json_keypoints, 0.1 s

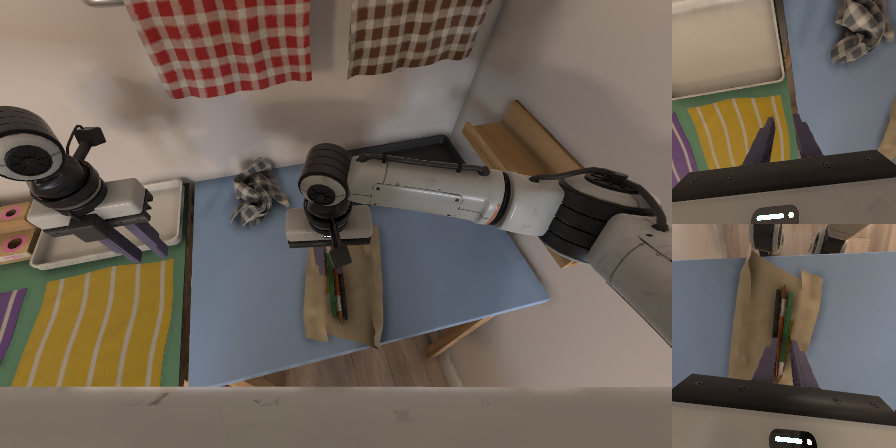R 400 10 42, 0 -1 -100, -5 100 -1, 23. L 399 338 102, 4 1 -100, 22 -98 0, 34. Base. Head 0 56. Camera 141 0 574, 56 0 -83, 0 -100 0
{"right": {"points": [400.4, 11.0, 161.8, 401.6, -11.1, 41.9, 399.3, 31.9, 41.7]}, "left": {"points": [393.8, 336.9, 222.1, 404.9, 311.5, 102.3, 393.1, 364.4, 102.2]}, "base": [0.0, 0.0, 0.000], "head": [0.000, 0.976]}

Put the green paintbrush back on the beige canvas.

{"right": {"points": [400.3, 10.7, 155.4, 401.5, -9.7, 35.5, 399.3, 30.3, 35.3]}, "left": {"points": [393.7, 336.9, 221.7, 404.8, 311.6, 101.9, 393.0, 364.4, 101.8]}, "base": [-0.1, 0.0, 0.000]}
